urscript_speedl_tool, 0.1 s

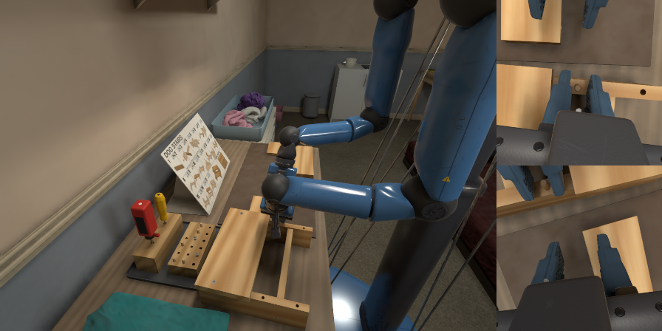R 99 567 699, -19 92 -36, -95 -8 29, 40. L 99 571 615, 13 87 48, 95 3 -32, 20. Base. Camera 681, 0 52 85, 100 0 0

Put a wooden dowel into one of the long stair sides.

speedl(in_tool([0.000, 0.000, 0.000, 0.00, 0.00, 0.00]), a=5) # right
rq_move(148) # right
speedl(in_tool([0.026, 0.031, -0.036, -0.08, 0.03, -0.04]), a=5) # left
rq_move(201) # left
set_base([0.000, 0.000, 0.00])
